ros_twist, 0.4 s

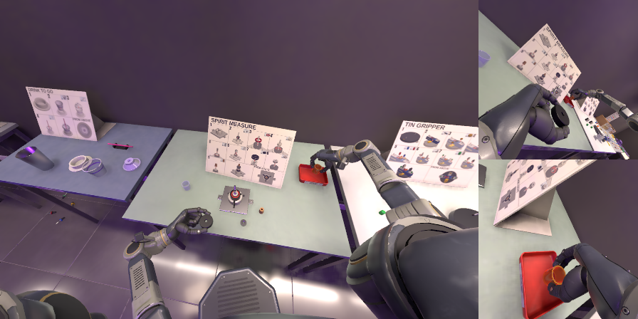R 540 -485 75, 0 0 -100, 86 51 0, 32, tips 15 22 124, 24 68 125, 7 69 125, -10 43 56, -22 42 51. L 331 79 135, -21 -98 0, -98 21 0, 28, tips 15 -17 124, 15 -74 125, 7 -45 62, -10 -43 56, -22 -42 50. Base. Head -9 50. Camera 110 -14 730, 64 -10 -77, -15 -99 0

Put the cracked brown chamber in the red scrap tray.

right_twist: {linear: {x: -0.001, y: 0.000, z: -0.002}, angular: {x: 0.00, y: 0.00, z: 0.00}}
right_gripper: {position: 0.017}
right_thumb: {thumb_x: -0.002, thumb_y: -0.010, thumb_z: 0.003}
right_index: {index_x: 0.000, index_y: 0.004, index_z: 0.002}
right_middle: {middle_x: 0.001, middle_y: 0.005, middle_z: 0.000}
right_ring: {ring_x: 0.000, ring_y: 0.000, ring_z: 0.000}
right_little: {little_x: 0.000, little_y: 0.000, little_z: 0.000}
left_twist: {linear: {x: 0.000, y: 0.000, z: 0.000}, angular: {x: 0.00, y: 0.00, z: 0.00}}
left_gripper: {position: 0.013}
left_thumb: {thumb_x: 0.000, thumb_y: 0.000, thumb_z: 0.000}
left_index: {index_x: 0.000, index_y: 0.000, index_z: 0.000}
left_middle: {middle_x: 0.000, middle_y: 0.000, middle_z: 0.000}
left_ring: {ring_x: 0.000, ring_y: 0.000, ring_z: 0.000}
left_little: {little_x: 0.000, little_y: 0.000, little_z: 0.000}
cmd_vel: {linear: {x: 0.000, y: 0.000}, angular: {z: 0.000}}
head: {pan: 0.00, tilt: 0.00}
